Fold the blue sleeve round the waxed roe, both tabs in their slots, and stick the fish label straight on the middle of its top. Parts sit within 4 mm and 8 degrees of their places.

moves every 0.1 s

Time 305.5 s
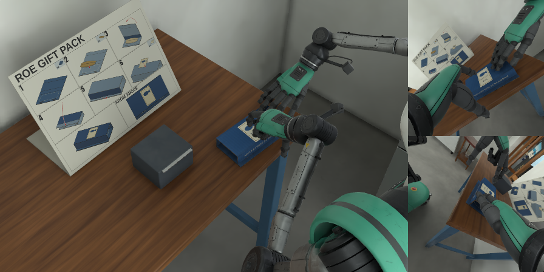C550 R561783507488599491429485431030t555604574i527643597m504654601r482645597l460623585e642711483 L543765470484597518565524428096t515512623i523398626m506394626r490460566l479461559e534759372

Rm501474521
hold
hold
hold
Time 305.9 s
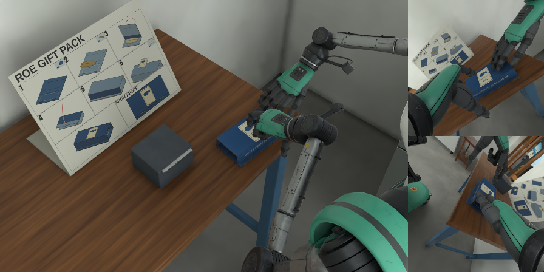C550 R561783507488599491429485431030t555604574i527643597m504654601r482645597l460623585e642711483 L543765470484597518565524428096t515512623i523398626m506394626r490460566l479461559e534759372

hold
hold
hold
hold
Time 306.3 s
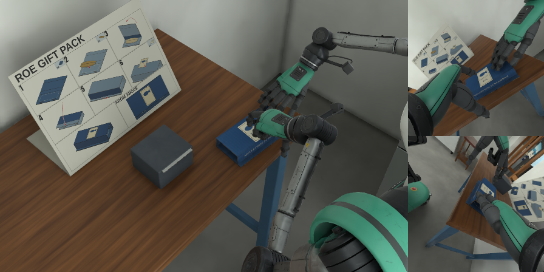C550 R561783507488599491429485431030t555604574i527643597m504654601r482645597l460623585e642711483 L543765470484597518565524428096t515512623i523398626m506394626r490460566l479461559e534759372

Rm501474521
hold
Rm500473521
hold
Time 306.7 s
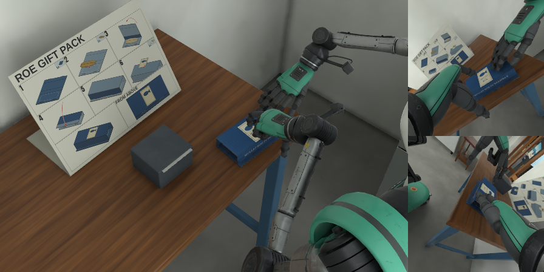C550 R561783507488599491429485431030t555604574i527643597m504653602r482645597l460623585e642711483 L543765470484597518565524428096t515512623i523398626m506394626r490460566l479461559e534759372

hold
hold
Rm501474521
hold
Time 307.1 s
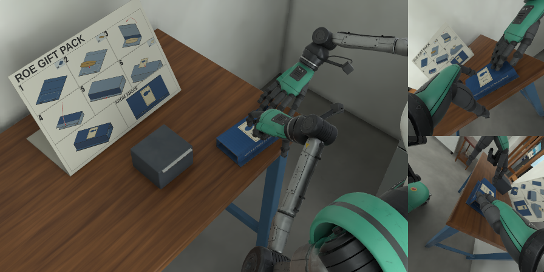C550 R561783507488599491429485431030t555604574i527643597m504653602r482645597l460623585e642711483 L543765470484597518565524428096t515512623i523398626m506394626r490460566l479461559e534759372

hold
hold
hold
hold
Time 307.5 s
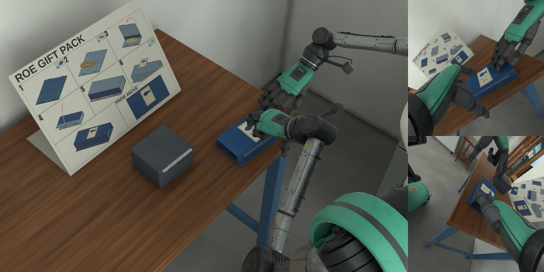C550 R561783507488599491429485431030t555604574i527643597m504654602r482645597l460623585e642711483 L543765470484597518565524428096t515512623i523398626m506394626r490460566l479461559e534759372

hold
hold
hold
hold
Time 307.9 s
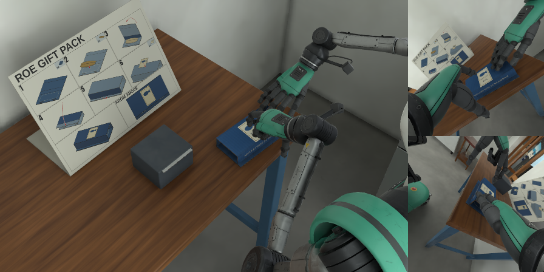C550 R561783507488599491429485431030t555604574i527643597m504654602r482645597l460623585e642711483 L543765470484597518565524428096t515512623i523398626m506394626r490460566l479461559e534759372

hold
hold
hold
hold
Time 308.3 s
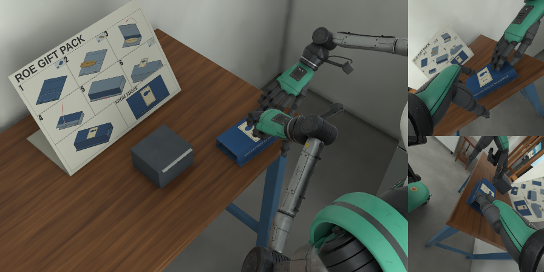C550 R561783507488599491429485431030t555604574i527643597m504654602r482645597l460623585e642711483 L543765470484597518565524428096t515512623i523398626m506394626r490460566l479461559e534759372

hold
hold
Rm500473522
hold
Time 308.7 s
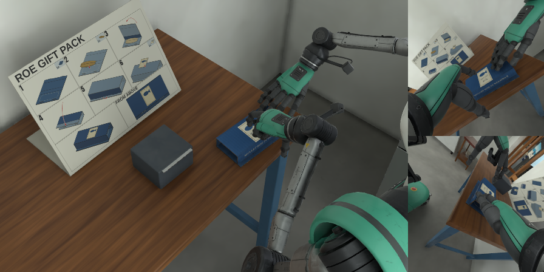C550 R561783507488599491429485431030t555604574i527643597m504654602r482645597l460623585e642711483 L543765470484597518565524428096t515512623i523398626m506394626r490460566l479461559e534759372

hold
hold
hold
hold
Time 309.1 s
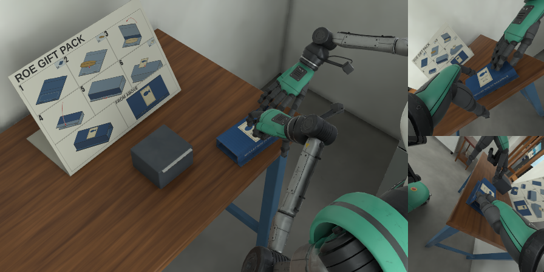C550 R561783507488599491429485431030t555604574i527643597m504654602r482645597l460623585e642711483 L543765470484597518565524428096t515512623i523398626m506394626r490460566l479461559e534759372

hold
hold
hold
Rm501473521
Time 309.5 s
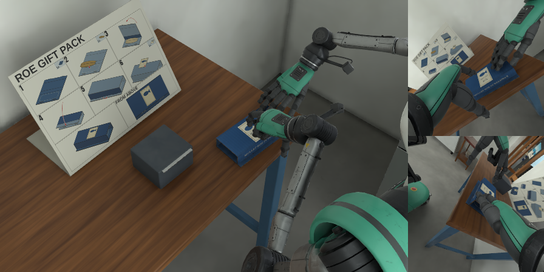C550 R561783507488599491429485431030t555604574i527643597m504654602r482645597l460623585e642711483 L543765470484597518565524428096t515512623i523398626m506394626r490460566l479461559e534759372

hold
hold
hold
hold
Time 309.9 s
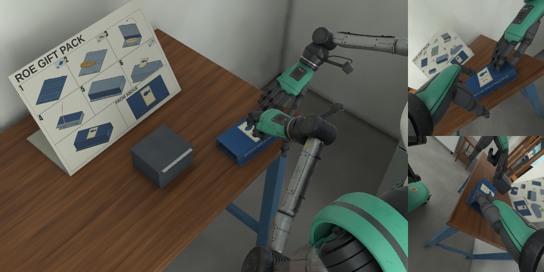C550 R561783507488599491429485431030t555604574i527643597m504653602r482645597l460623585e642711483 L543765469484597518565524428096t515512623i523398626m506394626r490460566l479461559e534759372

L500501502500500501500t500494502i501499500m500502500
L500501502501500502500t500488502i501505500m500507500
Rm500474520 L500500502503500503500t500485501i500509500m500512500
L500500503504500503500t500489500i500510500m500511500
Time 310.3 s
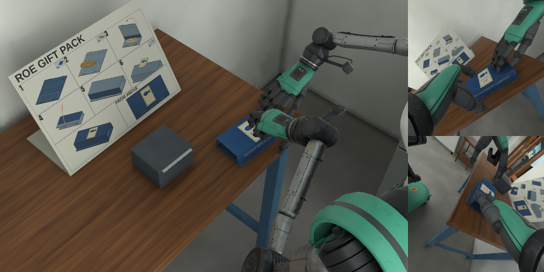C550 R561783507488599491429485431030t555604574i527643597m504653602r482645597l460623585e642711483 L543765470482596520564527428084t515501625i524404626m506401626r490460566l479461559e534759371

L501500504505500505500t500492499i500509499m500511499
L501500504506500506500t500490500i500510500m500511500
L501500505507500506500t500486500i500511500m500512500
L501500505507500506500t500488500i500512500m500512500
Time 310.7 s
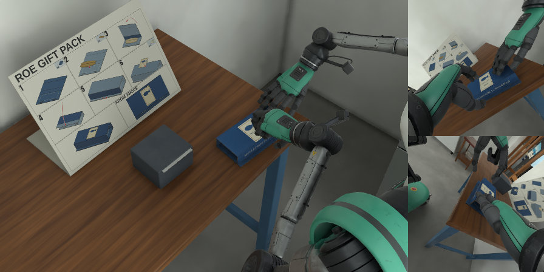C550 R561783507488599491429485431030t555604574i527643597m504653602r482645597l460623585e642711483 L543764472474592530561540432053t515486625i524419626m506417626r490460566l479461559e533759370

Rm501474520 L501500505506500506500t500490500i500511500m500512500
L502501504506500506500t500491500i500512500m500512500
L501501504507500506500t500491500i500508500m500512500
Rm501474521 L501501504507500506500t500497500i500506500m500506500
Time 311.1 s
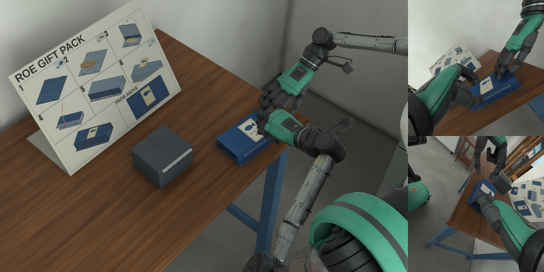C550 R561783507488599491429485431030t555604574i527643597m504653602r482645597l460623585e642711483 L544764473467587537558550436030t515476625i524431626m506431626r490460566l479461559e533760368

L500501504506500506500t500496500i500504500m500504500
L500502504506500506500t500497499i500503499m500502499e495498498
Rm501474521 L499502504507500507500t500492498i499505499m500505499r500500498l500500498
L499503503507500507500t500499500i500501500m500501500r500501500l501500500
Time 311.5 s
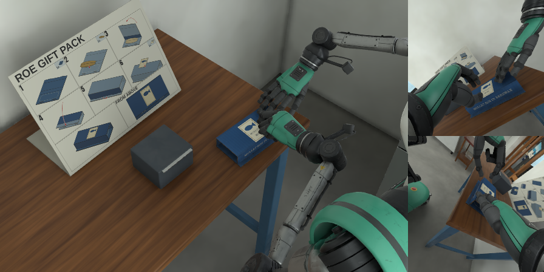C550 R561783507488599491429485431030t555604574i527643597m505654601r482645597l460623585e642711483 L544764474459579545553561441020t515471624i523436625m506435625r490460566l479461559e532759367

L499505502506501506500i500499500m500499500r500500501l500500501
L498504502506501506500r500500501
L498505503507500506500i500499500m500499500
L498505503507500506500
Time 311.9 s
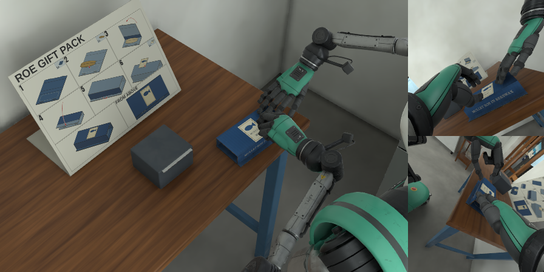C550 R561783507488599491429485431030t555604574i527643597m505654601r482645597l460623585e642711483 L543765475452569554546572448022t515471624i523435625m506435625r490460566l478461560e531760365

L499504502507500506500
Rm500474521 L498504502506500506500
L498504502506500505500
Rm500475521 L498504502505500504500
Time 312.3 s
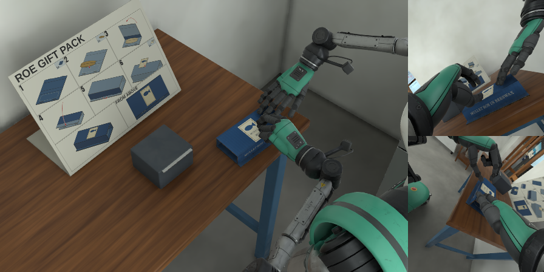C550 R561783507488599491429485431030t555604574i527643597m504654601r482645597l460623585e642711483 L543766476447560560540580455022t515471624i523435625m506435625r490460566l478461560e531760364

L499503502503500503500
L499502502502500502500
hold
hold
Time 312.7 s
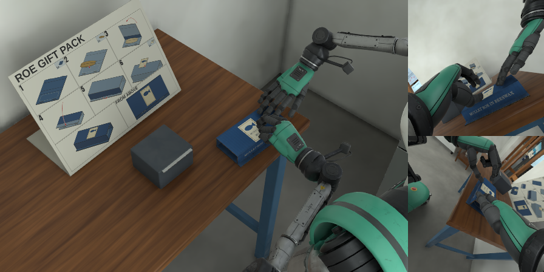C550 R561783507488599491429485431030t555604574i527643597m504654601r482645597l460623585e642711483 L543767476446557561538582457022t515471624i523435625m506435625r490460566l478461560e531760364

hold
L499501503498500499500
L497501504496500497500
Rm501474521 L496501505495500495500
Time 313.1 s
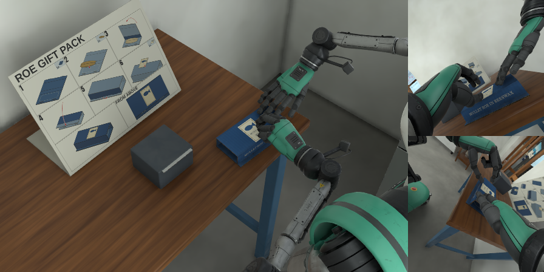C550 R561783507488599491429485431030t555604574i527643597m504654601r482645597l460623585e642711483 L542767477447561559541579455022t515471624i523435625m506435625r490460566l478461560e531760365

L496502505494500494500
L496502505495500495500
L497502504496500496500
Rm501474521
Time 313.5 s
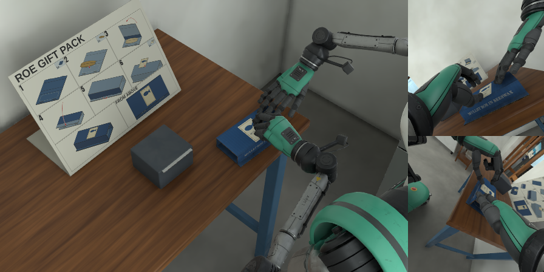C550 R561783507488599491429485431030t555604574i527643597m504654601r482645597l460623585e642711483 L541768478451567555545574450022t515471624i523435625m506435625r490460566l478461560e531760366

hold
L500500501499500500500
hold
hold
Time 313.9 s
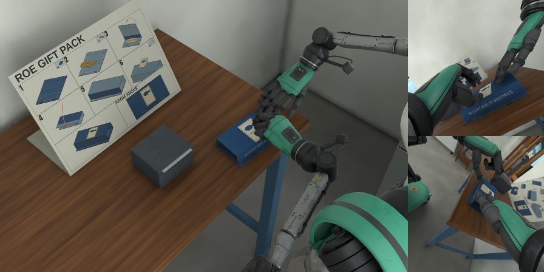C550 R561783507488599491429485431030t555604574i527643597m504654601r482645597l460623585e642711483 L541768478451568554545573449022t515471624i523435625m506435625r490460566l478461560e531759366

Rm500473522 L499503501
L499504502
L499505502
L499503502
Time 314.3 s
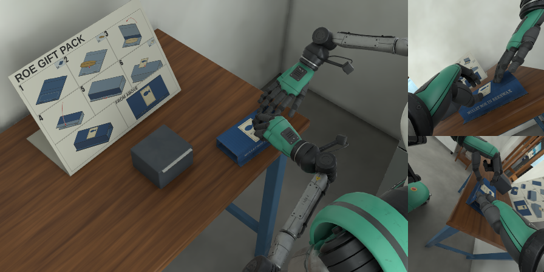C550 R561783507488599491429485431030t555604574i527643597m504654602r482645597l460623585e642711483 L541769478451568554546573449021t515471624i523435625m506435625r490460566l478461560e531760366

L499503501
Rm501473521 L498502502
L497502503t500502500
hold
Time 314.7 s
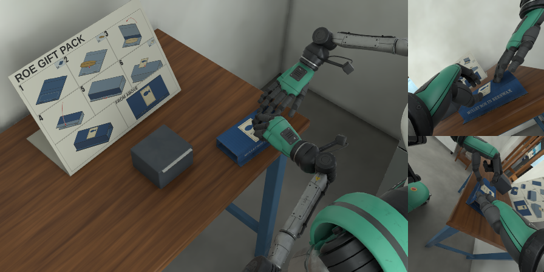C550 R561782507488599491429485431030t555604574i527643597m504653602r482645597l460623585e642711483 L541769478451568555546573449021t515471624i523435625m506435625r490460566l478461560e531760366

L497502504
L497502504
L496502504t500502500
Rm501474520 L496503504t500501501
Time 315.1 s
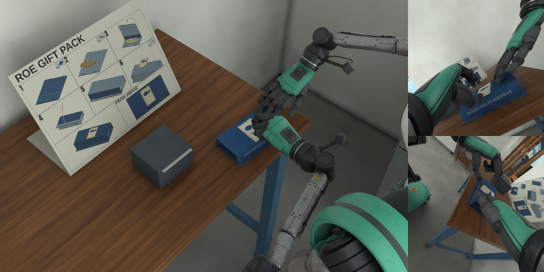C550 R561782507488599491429485431029t555604574i527643597m504653602r482645597l460623585e642711483 L540769479452568555546573449023t515472624i523435625m506435625r490460566l478461560e531759366

L496503504t500501501
hold
Rm502475520
hold
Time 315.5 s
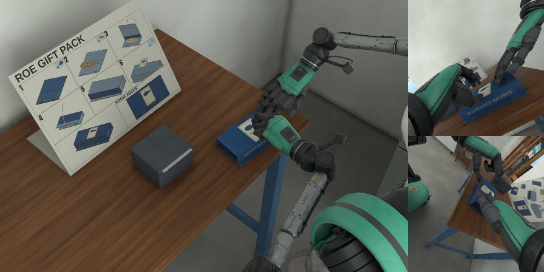C550 R561782507488599491429485431029t555604574i527643597m504653602r482645597l460623585e642711483 L540768479452569555546573449023t514473625i523435625m506435625r490460566l478461560e531759366

Lt501500500
hold
L496503504t501499500
Rm503475520
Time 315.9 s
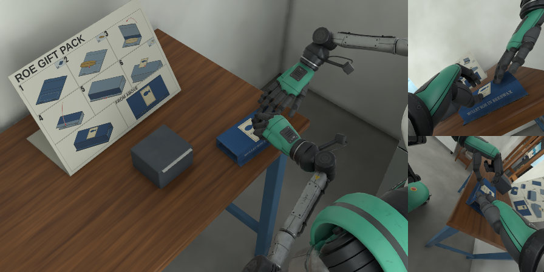C550 R561782507488599491429485431030t555604574i527643597m504653602r482645597l460623585e642711483 L540768479452569554546573449023t515473624i523435625m506435625r490460566l478461560e531759366

L495502504
hold
L495502505t501498500
Rm502476520 Lt501497500
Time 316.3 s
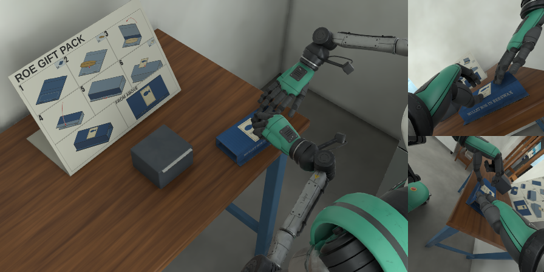C550 R561782507488599491429485432030t555604574i527643597m504653602r482645597l460623585e642711483 L540768479452569554546573449024t515474625i523435625m506435625r490460566l478461560e531759366

L496503504t501496500
Rm503476520
Lt502495499
Rm503475520
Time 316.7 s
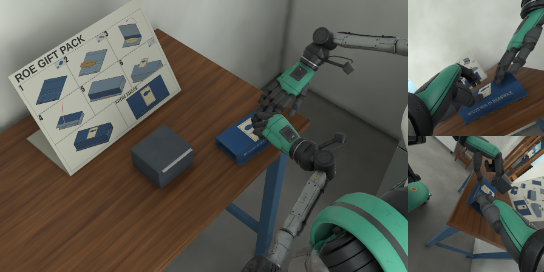C550 R561783507488599491428485432030t555604574i527643597m504654602r482645597l460623585e642711483 L540768479452569554546573449024t514473625i523435625m506435625r490460566l478461560e531759366

Lt502495499
L496502504
L496501504t502495499
L496500504t502494499
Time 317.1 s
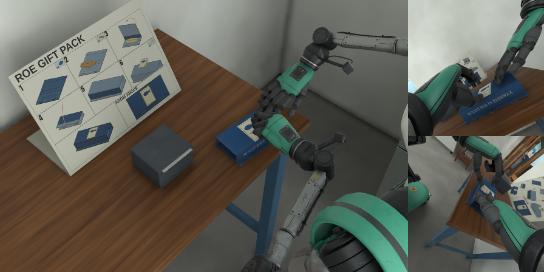C550 R561782507488599491428485432030t555604574i527643597m504653602r482645597l460623585e642711483 L540768479452569554546572448024t515474625i523435625m506435625r490460566l478461560e531759366

hold
L497499503
L497498503t502492498e496498502
Rm504476519 L497498503
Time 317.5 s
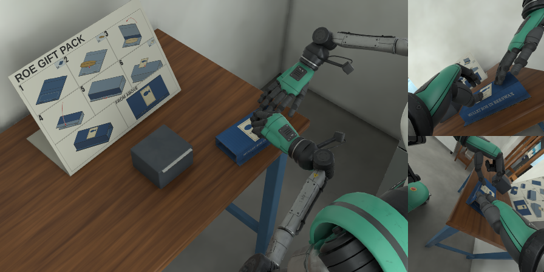C550 R561783507488599491429485432030t555604574i527643597m504653602r482645597l460623585e642711483 L539768480452569554546573449020t516470624i523435625m506435625r490460566l478461560e530759367

L498499503t500499500
L499498502t499504501
hold
Rm502475520
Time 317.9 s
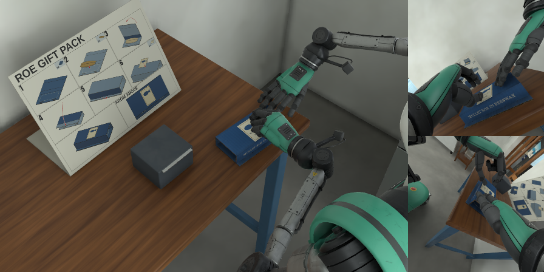C550 R561783507488599491428485432030t555604574i527643597m505653602r482645597l460623585e642711483 L539767480451568554545573449021t516470624i523435625m506435625r490460566l478461560e530759367

Lt499502500
hold
hold
L499500500500503500500
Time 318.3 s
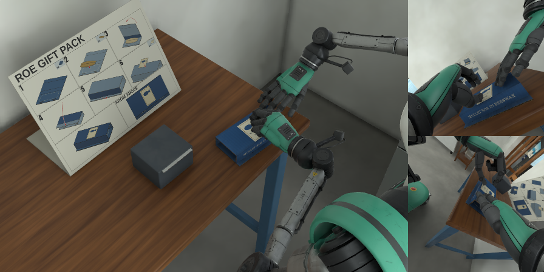C550 R561783507488599491428485432030t555604574i527643597m505653602r482645597l460623585e642711483 L539767480452568555545573449022t515472624i523435625m506435625r490460566l478461560e530759367

L498500498501507500500
L497500497501512500500
L496499496501516501500
L495498495502517501500
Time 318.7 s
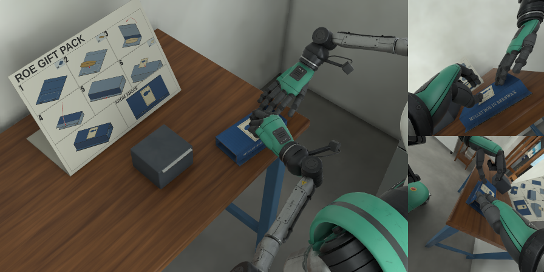C550 R561783507488599491428485432030t555604574i527643597m505653602r482645597l460623585e642711483 L539766479460567562536574444022t515472624i523435625m506435625r490460566l478461560e523757361

L495499495502518500500
L495499496502518500500e472481478
L495498496502518501500
Rm502475521 L495499496501518501500
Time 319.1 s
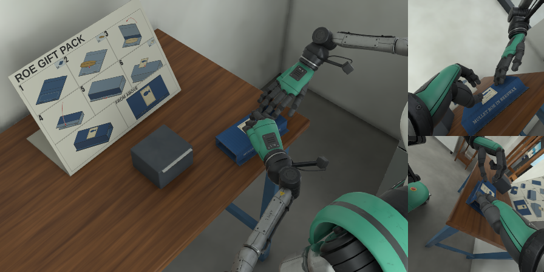C550 R561783507488599491428485432030t555604574i527643597m505653602r482645597l460623585e642711483 L538765477479564573518577438022t515472624i523435625m506435625r490460566l478461560e512749352

L494501496501518500500
L494503497502518499500
L494504498502518499500
L494504498502518500500
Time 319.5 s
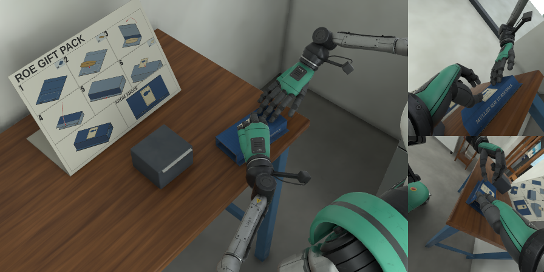C550 R561783507488599491428485432030t555604574i527643597m505654602r482645597l460623585e642711483 L537766475498563578502578438022t515472624i523435625m506435625r490460566l478461560e507744345

L496503499502518500500
L498503500501515499500
L498504499500510499500
Rm501475521 L497504499
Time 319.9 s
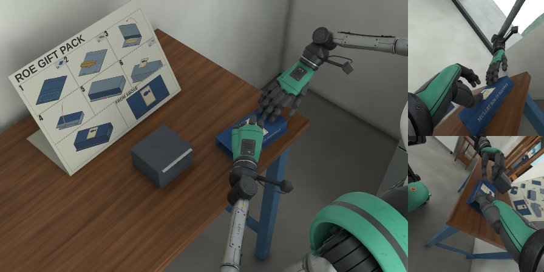C550 R561783507488599491429485432030t555604574i527643597m505654602r482645597l460623585e642711483 L536767474513562578491579439022t515472624i523435625m506435625r490460566l478461560e512749341

L498503499
L499501501500500500500
Rm502475520
hold
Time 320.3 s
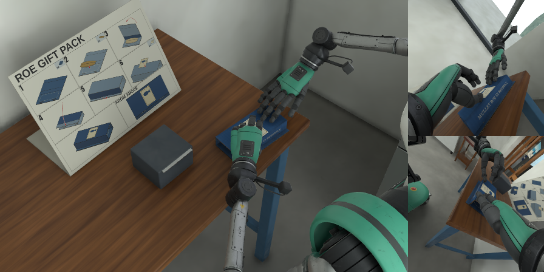C550 R561783507488599491429485432030t555604574i527643597m504654602r482645597l460623585e642711483 L535768474513562578490579439022t515472624i523435625m506435625r490460566l478461560e515752340

L501501501
Rm502475520 L502502501
L502503501
L501503501
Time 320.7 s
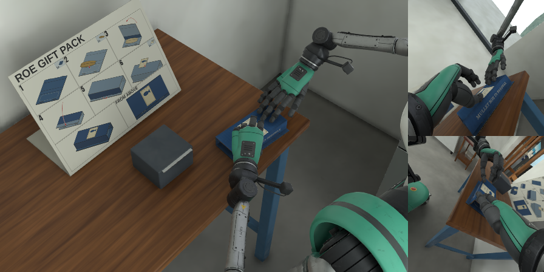C550 R561783507488599491429485432030t555604574i527643597m504653602r482645597l460623585e642711483 L536768474513561578490579439022t515472624i523435625m506435625r490460566l478461560e516752340

hold
L500501501
L500501501
hold
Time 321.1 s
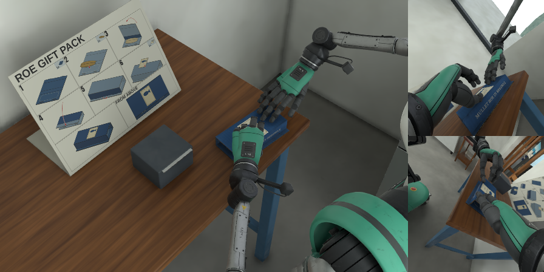C550 R561783507488599491429485432030t555604574i527643597m504653602r482645597l460623585e642711483 L536769474513561578490579439022t515472624i523435625m506435625r490460566l478461560e517753339

hold
L500501502
L500502503
L500501504
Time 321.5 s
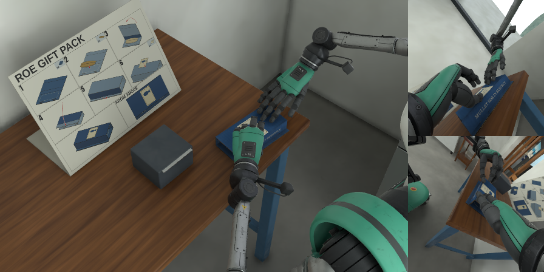C550 R561783507488599491429485432030t555604574i527643597m504653602r482645597l460623585e642711483 L536769474513561578490579439022t515472624i523435625m506435625r490460566l478461560e517753340

L500501504
Rm503475520 L500501504
Lt500499500
Lt500499500
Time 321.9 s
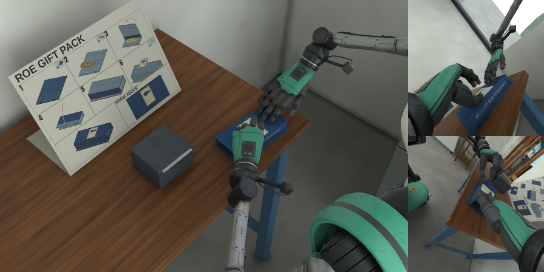C550 R561783507488599491428485432030t555604574i527643597m504653602r482645597l460623585e642711483 L536769474513562578490579439023t515473624i523435625m506435625r490460566l478461560e516753340

Lt500498500
hold
Rm503476519 L501501504
L501501505
